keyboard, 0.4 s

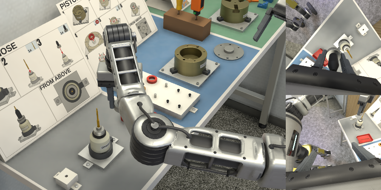R 346 617 945, -52 67 -53, -75 -6 66, 110. L -62 754 876, 1 100 0, -100 1 6, 42. Camera 1815, 0 64 77, 100 1 0

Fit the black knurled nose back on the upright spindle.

L> a58 r1 w12 q8 x12
